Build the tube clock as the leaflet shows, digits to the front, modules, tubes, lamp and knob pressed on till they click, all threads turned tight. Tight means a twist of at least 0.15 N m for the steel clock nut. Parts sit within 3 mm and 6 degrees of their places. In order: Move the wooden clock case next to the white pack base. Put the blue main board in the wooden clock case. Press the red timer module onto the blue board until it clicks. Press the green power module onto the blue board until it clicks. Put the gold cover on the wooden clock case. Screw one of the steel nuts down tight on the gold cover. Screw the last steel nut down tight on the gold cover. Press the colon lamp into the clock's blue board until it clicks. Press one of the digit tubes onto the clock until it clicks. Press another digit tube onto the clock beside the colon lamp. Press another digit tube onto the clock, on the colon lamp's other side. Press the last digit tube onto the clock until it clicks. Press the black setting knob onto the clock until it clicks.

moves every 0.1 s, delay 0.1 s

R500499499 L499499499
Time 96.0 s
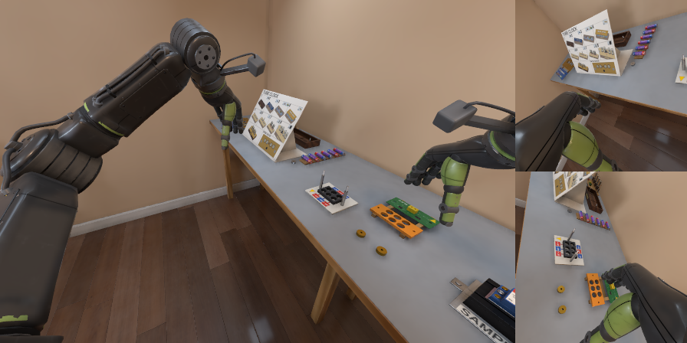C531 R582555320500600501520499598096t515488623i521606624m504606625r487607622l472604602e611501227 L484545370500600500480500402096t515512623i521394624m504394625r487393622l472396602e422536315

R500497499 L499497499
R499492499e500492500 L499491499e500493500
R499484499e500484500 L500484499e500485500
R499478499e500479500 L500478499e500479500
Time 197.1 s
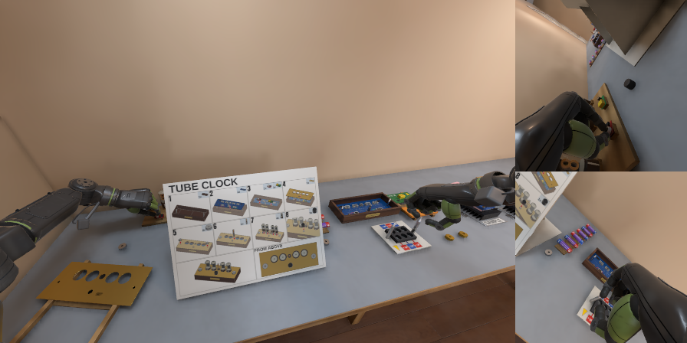C531 R608589337500600500464500593004t517533606i518561608m507544574r490540566l478539559e632561244 L405624378519591536404525487000t515460623i516443625m507455563r490457556l478458551e386572290

L500498499t500501500i500499500
Lt500503500i500497500
Lt499504500i499495500
Lt499516501i499485500m500500502r500501502l500501501
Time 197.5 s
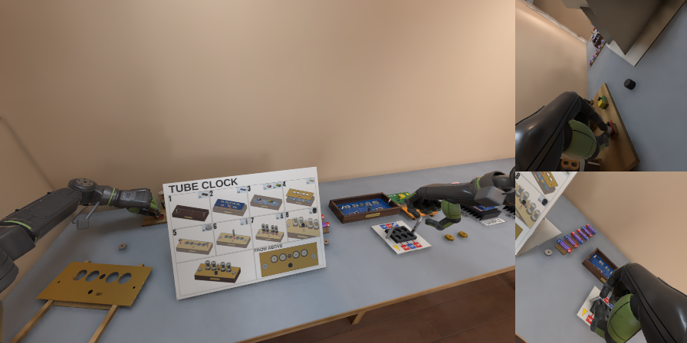C531 R608589337500600500464500593004t517533606i518561608m507544574r490540566l478539559e632561244 L404624378519592536404525487000t515461623i516442625m507455563r490457556l478458551e386572290

Lt500519502i499484501m500501507r500502506l501502505
Lt500516501m500500506r500501504l500501504
Lm499500506r500503504l501502504
Lt500504500m499500506r500502504l501502503
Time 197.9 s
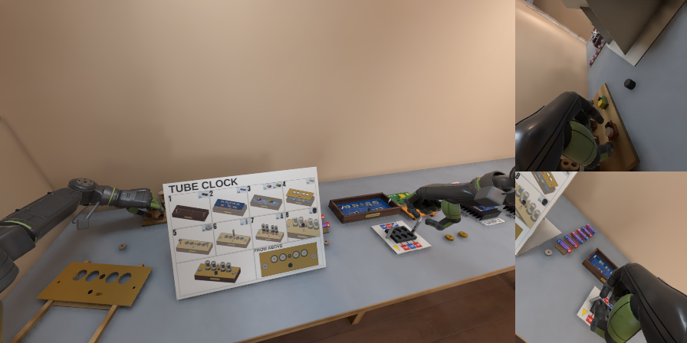C531 R608589337500600500464500593004t517533606i518561608m507544574r490540566l478539559e632561244 L404624378519592536404525487023t515479624i515426625m507456568r490459560l478460555e386572290

Ll501501503
Lm500500502
Lm500500501r500500502l500500501
L501497499l500500501
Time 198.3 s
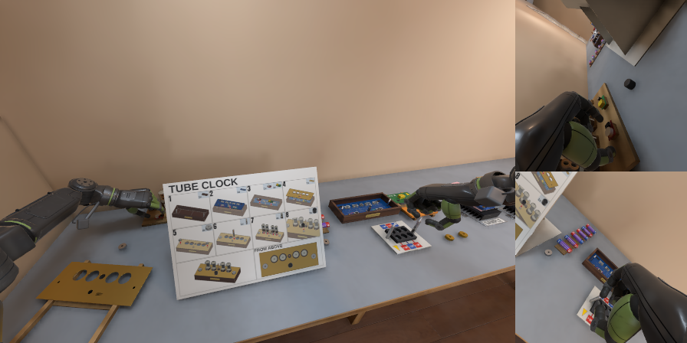C531 R608589337500600500464500593004t517533606i518561608m507544574r490540566l478539559e632561244 L404624378519592536404525487028t515483624i515424626m506456573r490461564l479461558e386572290

L501495499r500499501l500500501
L501491499r500499501
L501488498500499501500
L502488497499498504500l500500501
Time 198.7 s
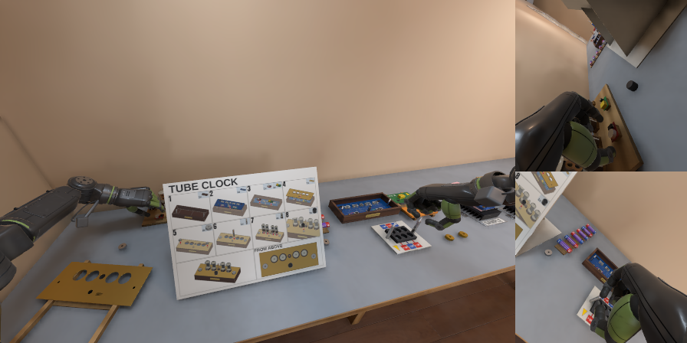C531 R608589337500600500464500593004t517533606i518561608m507544574r490540566l478539559e632561244 L405621378519592536404525487028t515483624i515424626m506456574r490460566l479461559e386572290

L504491497497497507500
L506494497495496510500
L507494496494496513500
L507494496495496512500
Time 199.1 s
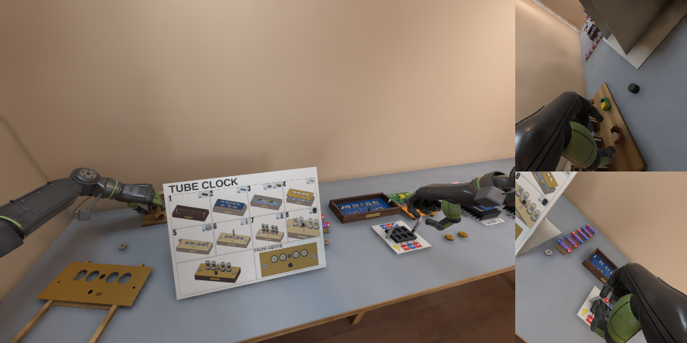C531 R608589337500600500464500593004t517533606i518561608m507544574r490540566l478539559e633561244 L406619377505595531403512481028t515483624i515424626m506456574r490460566l478461560e384568287

L505494497496496509500
L503496498497498505500
hold
L501499499500500500500
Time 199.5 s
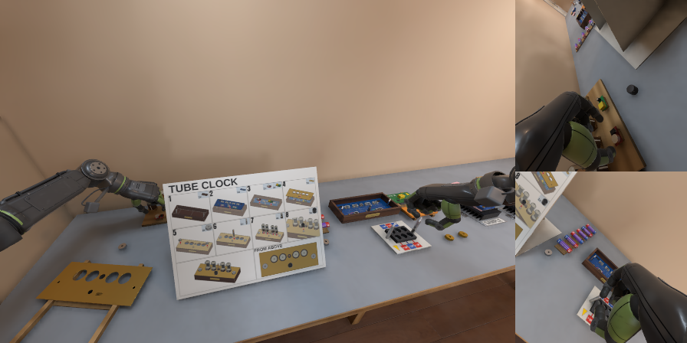C531 R608589337500600500464500593004t517533606i518561608m507544574r490540566l478539559e632561244 L407617376493596526403499477028t515483624i515424626m506456574r490460566l478461560e383566287

L500499498
hold
hold
hold
L500508502
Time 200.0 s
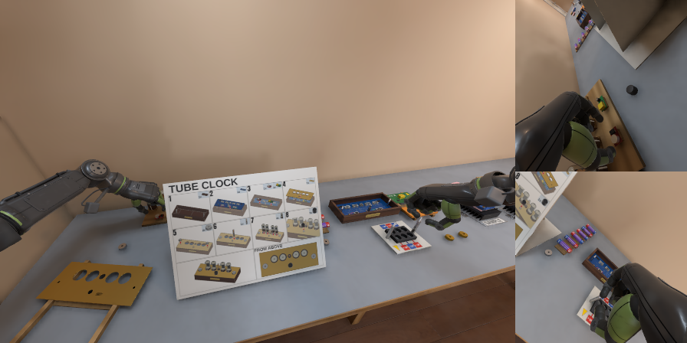C531 R608589337500600500464500593004t517533606i518561608m507544574r490540566l478539559e632561244 L407617376493596526403499477028t515483624i515424626m506456574r490460566l478461560e383566287

L500517505
L500517505500499501500
L500513504
L500511502
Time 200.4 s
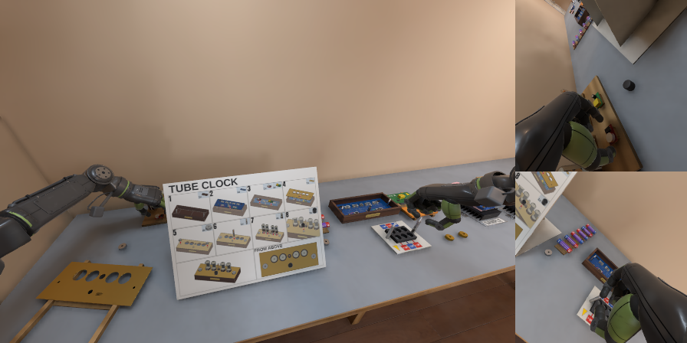C531 R608589337500600500464500593004t517533606i518561608m507544574r490540566l478539559e632561244 L407623377493596526403499476028t515483624i515424626m506456574r490460566l478461560e385568289

L500509502
hold
hold
L500499499
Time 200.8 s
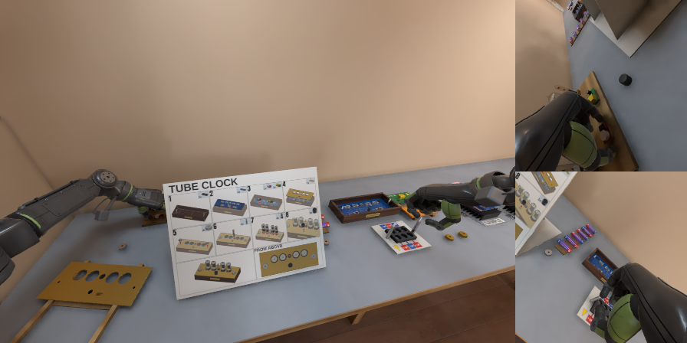C531 R608589337500600500464500593004t517533606i518561608m507544574r490540566l478539559e632561244 L407627379492596525403499476028t515483624i515424626m506456574r490460566l478461560e386570291

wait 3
L500500499
L500501498500500499500
L500499499500500500500
hold
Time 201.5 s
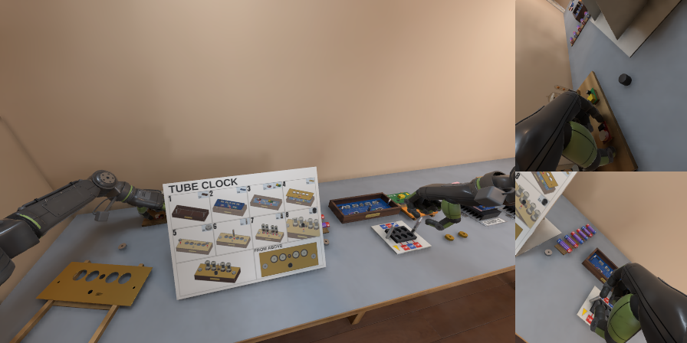C531 R608589337500600500464500593004t517533606i518561608m507544574r490540566l478539559e632561244 L407627379493596526403499476028t515483624i515424626m506456574r490460566l478461560e386570290

hold
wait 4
L501497499i500500499
L501496499t500495500i500506500
L501497499500500499500i500505500
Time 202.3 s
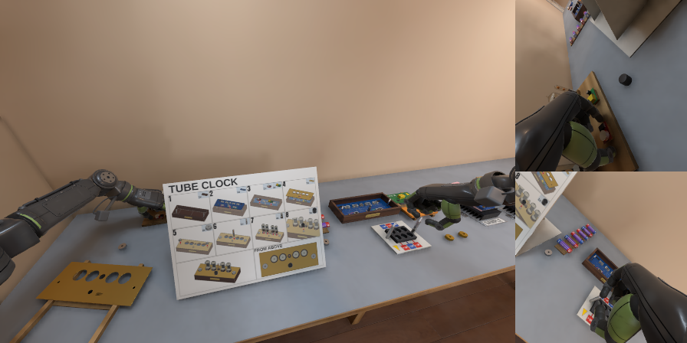C531 R608589337500600500464500593004t517533606i518561608m507544574r490540566l478539559e632561244 L407627379492596525403499476028t515483624i515424625m506456574r490460566l478461560e386570291

Lt500495500
Lt500496500i500505500
Lt500496500i500505500
Lt500496500i500505500
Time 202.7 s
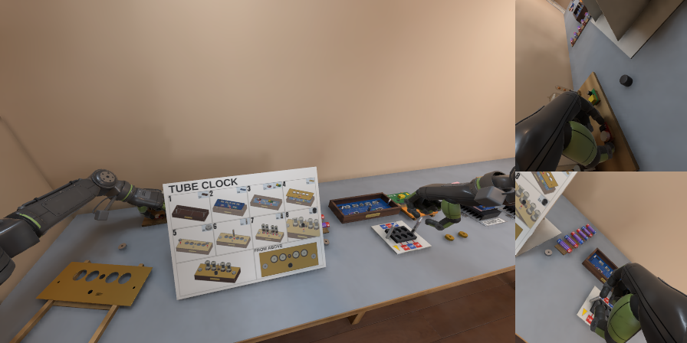C531 R608589337500600500464500593004t517533606i518561608m507544574r490540566l478539559e632561244 L407627379493597525403500476019t515477624i515430626m506456574r490460566l478461560e386570291

Lt500499500i500506500
Lt500497499i500504499
Lt501492498i501508497m500500498r500500498l501499498
Lt501487497i501511497m500500497r500500497
Ll501499497
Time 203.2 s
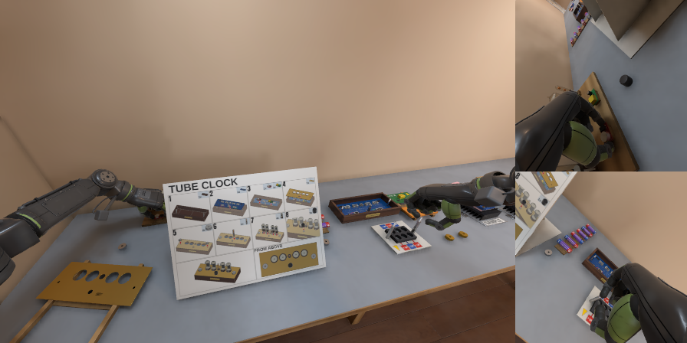C531 R608589337500600500464500593004t517533606i518561608m507544574r490540566l478539559e632561244 L407627379493597525403500476016t515476624i515433625m506456573r490460565l479461559e386570291

Lm500500497r500500497l501500497
Lm500500497r500500497
Li502510497m500500497l500500498
L500499499m500500497r500500497l500500498
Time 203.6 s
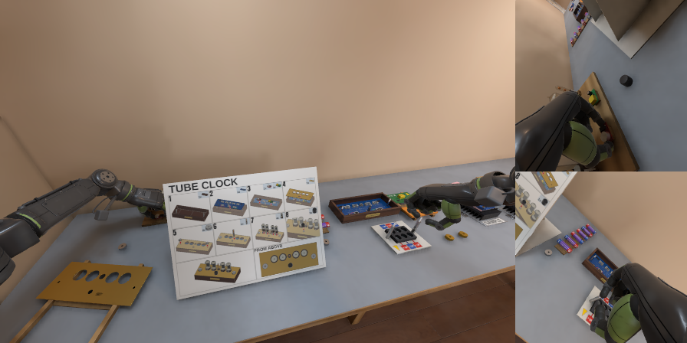C531 R608589337500600500464500593004t517533606i518561608m507544574r490540566l478539559e632561244 L407627379493596525403499476016t515475624i515433625m506456569r490460561l479461556e386570291

hold
L500498499m500500497r500499497l500499498
L500496499
L500496499m500500497r500499498l500499498
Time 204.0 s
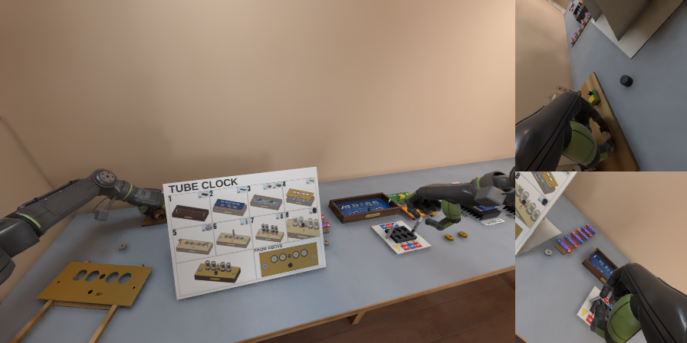C531 R608589337500600500464500593004t517533606i518561608m507544574r490540566l478539559e632561244 L407626379493596525403500476015t515475624i516434625m506456566r490459558l479460553e386570291

L500497499
L500497499m500499498r499499498l500499498
hold
hold
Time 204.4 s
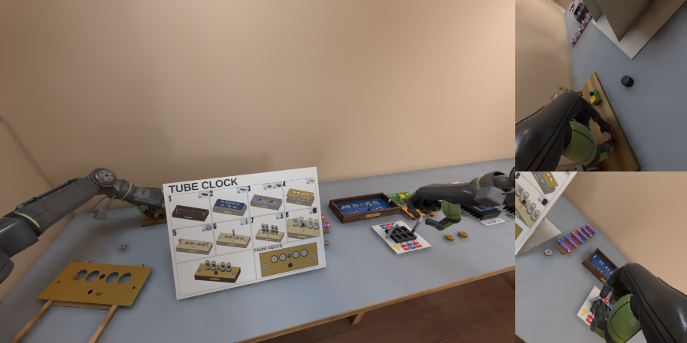C531 R608589337500600500464500593004t517533606i518561608m507544574r490540566l478539559e632561244 L407625379493597525403499476015t515474624i516434625m506456563r490458556l478459551e386569290

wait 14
Lt503490498r500499500
hold
L501495499
L501488498
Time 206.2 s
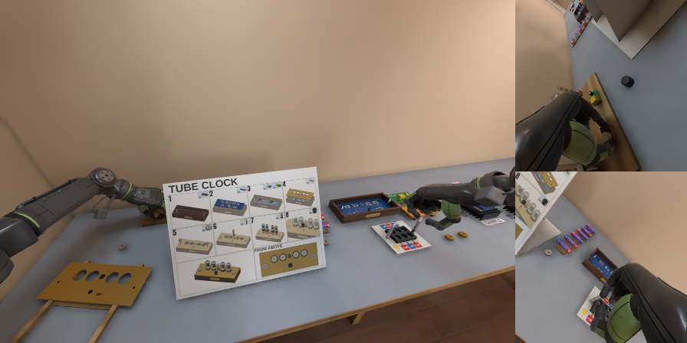C531 R608589337500600500464500593004t517533606i518561608m507544574r490540566l478539559e632561244 L407625379493596525403500476015t516475624i516434625m506455563r490458556l478458551e386569290

L502478496
L504468493t500489498i501509498
L512462497500501501500
L523461507499501502500
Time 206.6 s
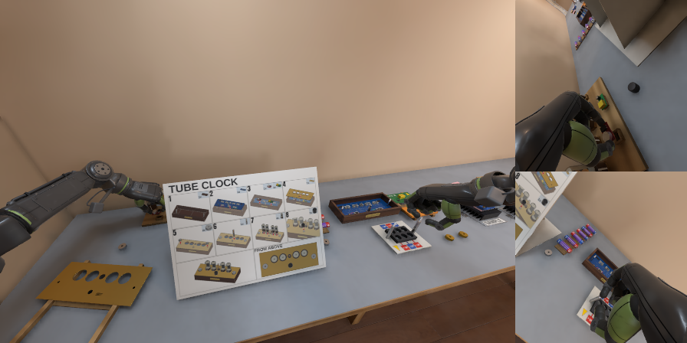C531 R608589337500600500464500593004t517533606i518561608m507544574r490540566l478539559e632561244 L408617377493596525403500476015t517474624i516434625m506455563r490457556l478458551e384567289

L534463516498501503500
L538465521498501503500
L538467522498501503500
L537467521498501503500e532482531
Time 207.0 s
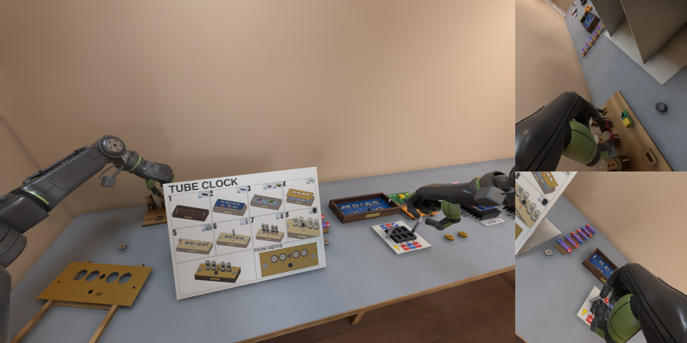C531 R608589337500600500464500593004t517533606i518561608m507544574r490540566l478539559e632561244 L421601384490597523403496477015t516474624i515433625m506455563r490457556l478458551e391562298

L537467520498501503500e537479530
L537467520t499490497e540480529
L533472518499501502500e541480524
L526477514499501502500e537481518
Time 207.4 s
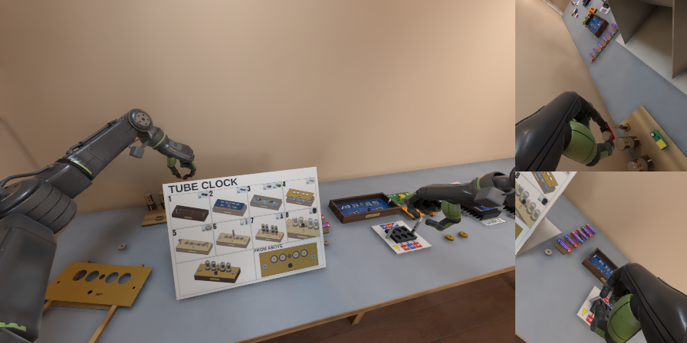C531 R608589337500600500464500593004t517533606i518561608m507544574r490540566l478539559e632561244 L437587393487597521403491479015t516474624i515433625m506455563r490457556l478458551e407554310

L516485508e525488511
L506494503500500501500e513496505
hold
hold
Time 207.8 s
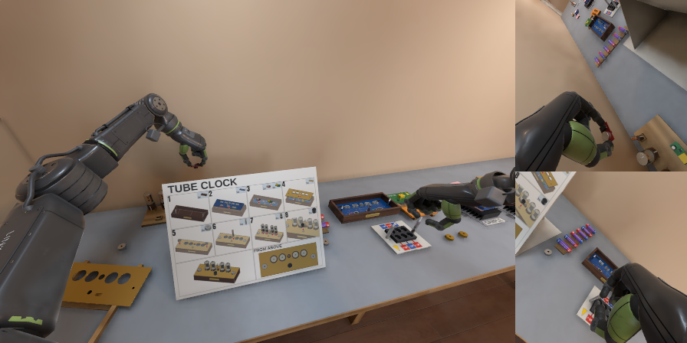C531 R607589337500600500464500593004t517533606i518561608m507544574r490540566l478539559e632561244 L444581398485597519403489480015t515474624i515433625m506455563r490457556l478458551e417549316

hold
hold
hold
B500496500
B501490500
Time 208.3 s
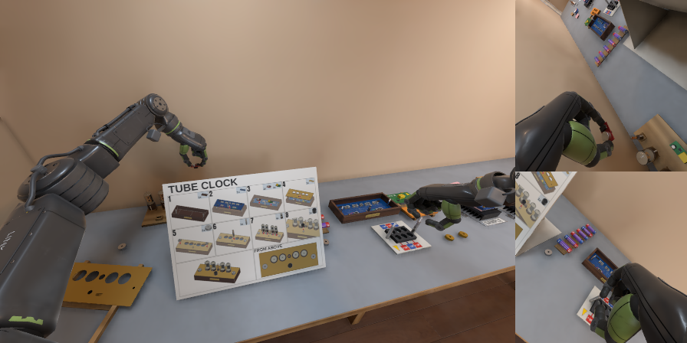C531 R608589337500600500464500593004t517533606i518561608m507544574r490540566l478539559e632561244 L444581398485597519403489480015t515474624i515433625m506455563r490457556l478458551e417549316

B503483500
B504477500
B504470500
B505463500
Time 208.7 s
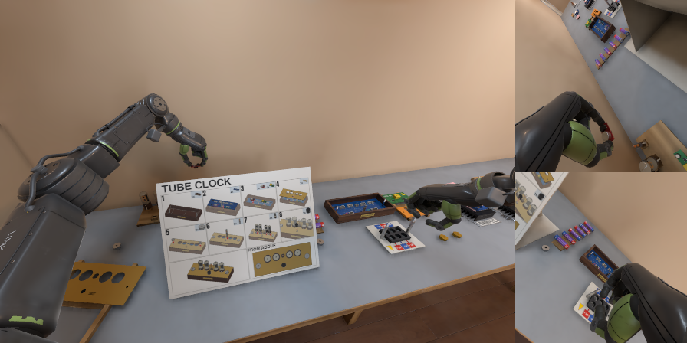C531 R608589337500600500464500593004t517533606i518561608m507544574r490540566l478539559e633561244 L445581398485597519403489480015t515474624i515433625m506455563r490457556l478458551e419549316

B506458501
B506453501
B507448500
B508444500
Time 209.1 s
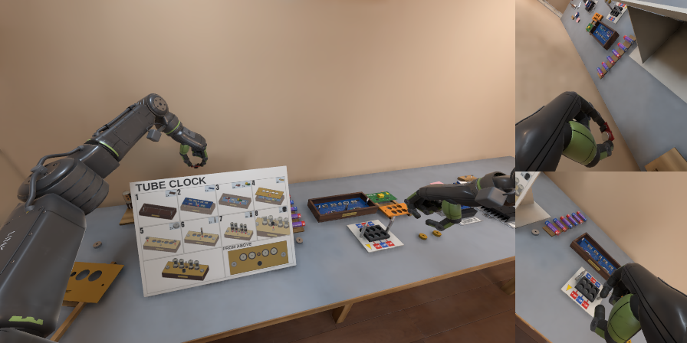C531 R608589337500600500464500593004t517533606i518561608m507544574r490540566l478539559e633561244 L445581398485597519403489480015t515474624i515433625m506455563r490457556l478458551e418549316

B508441500
B508438500
B509435500
B509433501
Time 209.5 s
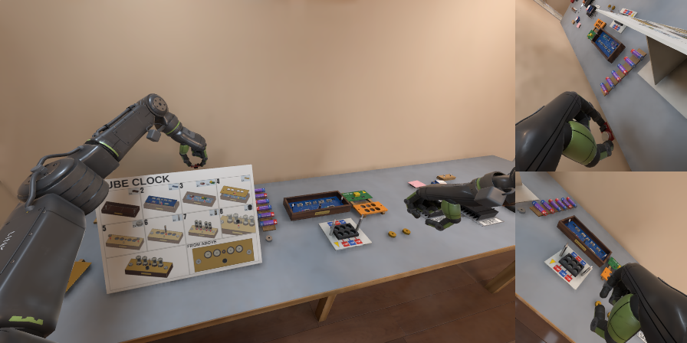C531 R608589337500600500464500593004t517533606i518561608m507544574r490540566l478539559e632561244 L444581398485597519403489480015t515474624i515433625m506455563r490457556l478458551e418549316

B509433501
B509433500
B509434500
B509436500
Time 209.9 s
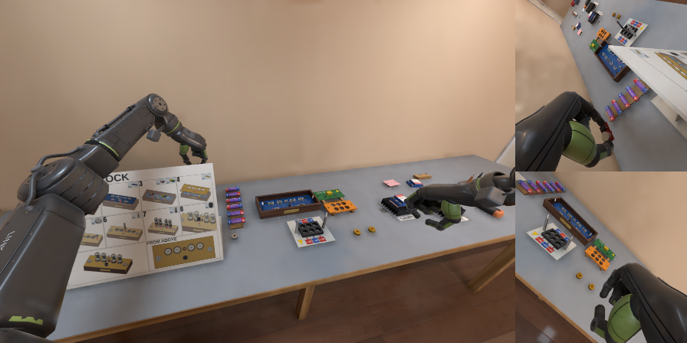C531 R608589337500600500464500593004t517533606i518561608m507544574r490540566l478539559e632561244 L444581398485597519403489480015t515474624i515433625m506455563r490457556l478458551e417549316

B509437501
B508440501
B507443500
B507448500
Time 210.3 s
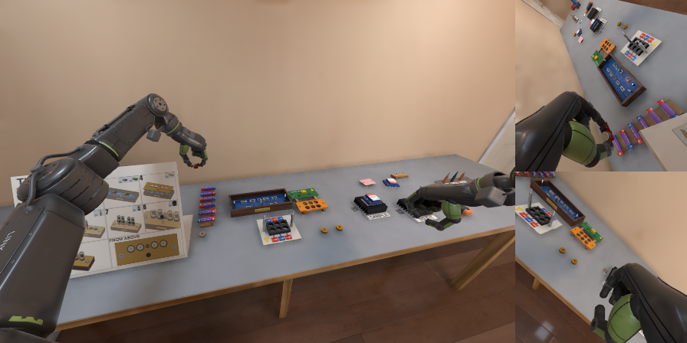C531 R607589337500600500464500593004t517533606i518561608m507544574r490540566l478539559e632561244 L444581398485597519403489480015t515474624i515433625m506455563r490457556l478458551e417549316

B507452500
B506457500
B505463500
B504469501
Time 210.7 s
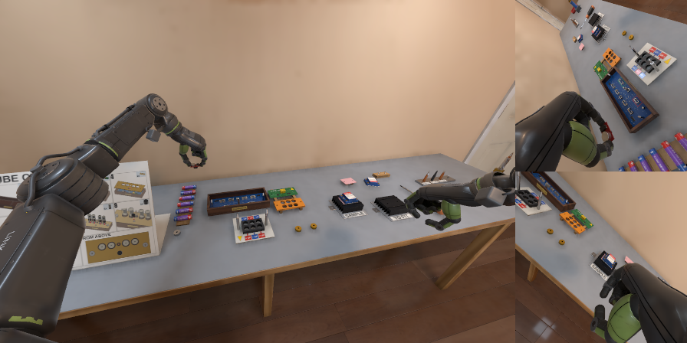C531 R607589337500600500464500593004t517533606i518561608m507544574r490540566l478539559e632561244 L444581398485597519403489480015t515474624i515433625m506455563r490457556l478458551e417549316

B503476500
Lt502490498 B503482500
B502489500
hold
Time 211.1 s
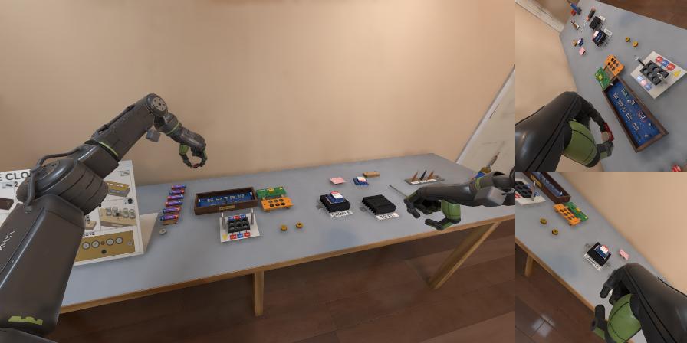C531 R607589337500600500464500593004t517533606i518561608m507544574r490540566l478539559e631561244 L444581398484597520403489480015t515474624i515433625m506455563r490457556l478458551e416549316

hold
hold
L504514497
L510529497
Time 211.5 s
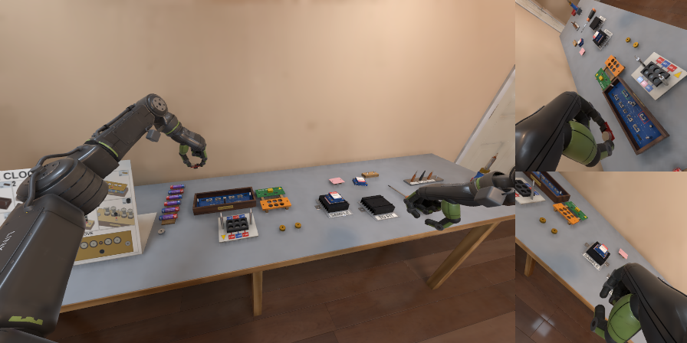C531 R607589337500600500464500593004t517533606i518561608m507544574r490540566l478539559e632561244 L444581398485597519403489480015t516474624i515433625m506455563r490457556l478458551e418549316

L513540497
L514544496
L513547495501499500500
L513544495t499490498e496521497
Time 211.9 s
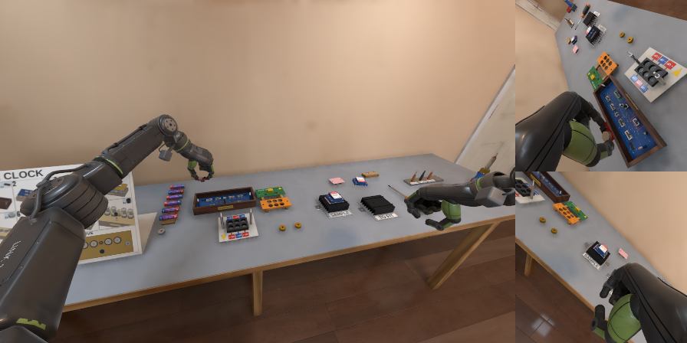C531 R608589337500600500464500593004t517533606i518561608m507544574r490540566l478539559e632561244 L449598397484597519403488480015t516474624i515433625m506455563r490457556l478458551e414558315

L511536496e500515499
L508526497e502511500
L504514498
L501503499
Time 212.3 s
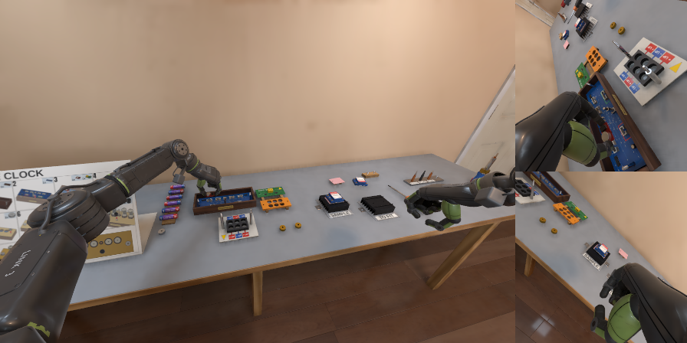C531 R608589337500600500464500593004t517533606i518561608m507544574r490540566l478539559e632561244 L454614395484597520403488479015t514474624i515433625m506455563r490457556l478458551e413566314

hold
hold
hold
L499508499501501498500
L500517499501502498500
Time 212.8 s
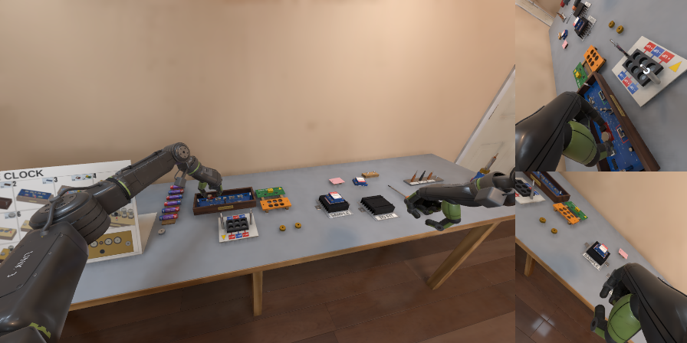C531 R608589337500600500464500593004t517533606i518561608m507544574r490540566l478539559e632561244 L455616396485597520403489479015t514474624i515433625m506455563r490457556l478458551e413566314

L499518499t502490498
L500513499
L500506499
L500501499
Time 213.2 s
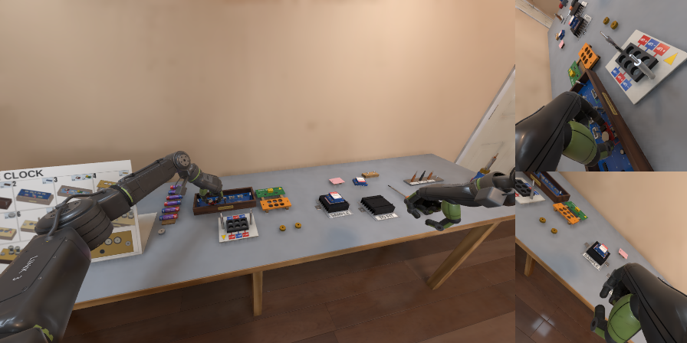C531 R608589337500600500464500593004t517533606i518561608m507544574r490540566l478539559e632561244 L455623395486597521402490481015t515474624i515433625m506455563r490457556l478458551e413570313

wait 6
L500499499
L500501499
L500502499
L500502499
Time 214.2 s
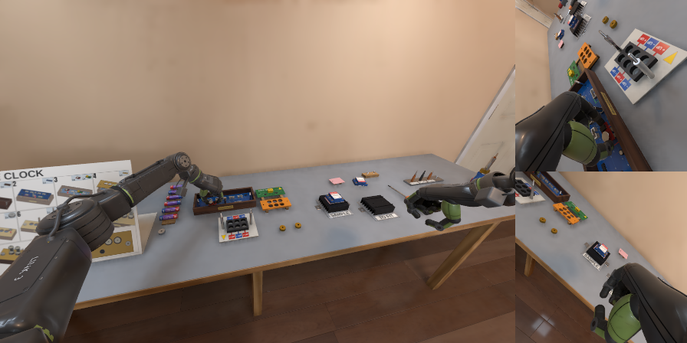C531 R608589337500600500464500593004t517533606i518561608m507544574r490540566l478539559e632561244 L455624396486597521402490481015t515474624i515433625m506455563r490457556l478458551e413571313

L500503499
L500499499t500491498i501509498
hold
Lt500491498i501509498
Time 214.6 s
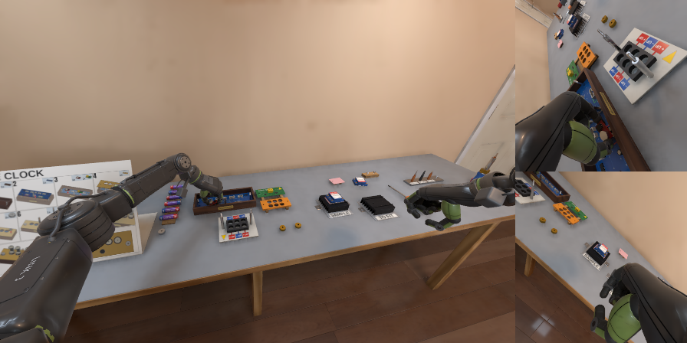C531 R608589337500600500464500593004t517533606i518561608m507544574r490540566l478539559e632561244 L455624396486597521402490481011t516472624i516436625m506455563r490457556l478458551e414571314

hold
hold
Li501509498
R497499500 L500498499
R487501506503498499500 L500496499
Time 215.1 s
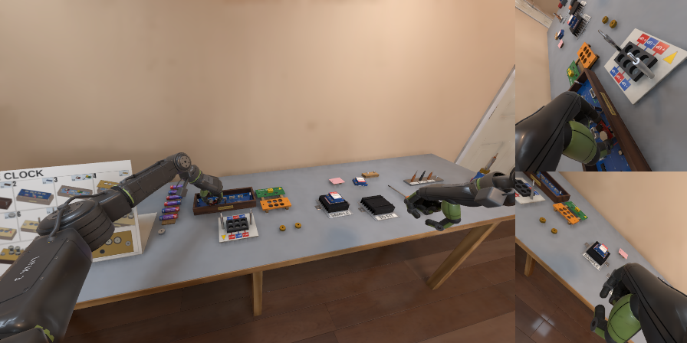C531 R607589337500600500464500593004t517533606i518561608m507544574r490540566l478539559e632561244 L455624396486597521402490481011t515472624i515437625m506455563r490457556l478458551e414571313

R474503512506496498500 L500493499
R463505518508495497500 L499492499
R455506522509495496500 L499492499
R452506524510494496500
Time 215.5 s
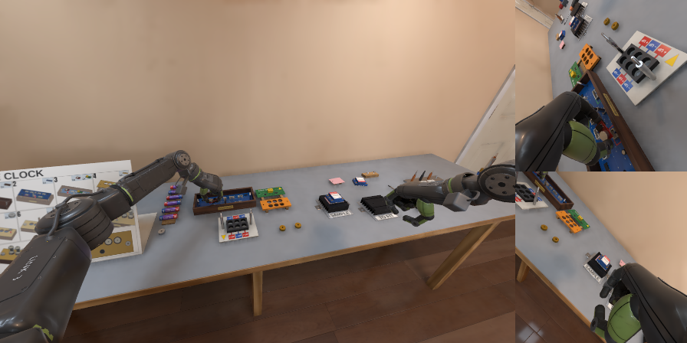C531 R595591344503600509459493591004t517533606i518561608m507544574r490540566l478539559e631562248 L455622396486597521402490481011t515472624i515437625m506455563r490457556l478458551e413570314

R451506524510494496500
R451507524510494496500e484505530 Lt501490497
R452507524511494496500e482505530
R452506524511493496500
